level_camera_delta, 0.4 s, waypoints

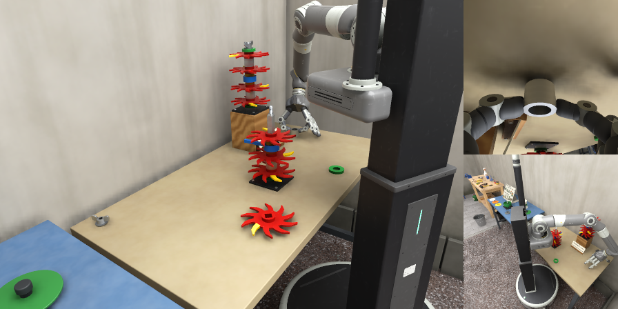R 268 573 1519, -16 86 -48, 92 -4 -39, 33, tips 0 -31 158, 30 106 171, 0 26 160, -30 103 173. Base. Camera 601, -2 41 91, 100 6 0

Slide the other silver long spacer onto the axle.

R498447468500497500485t500507497i500493504m500486494r500505496
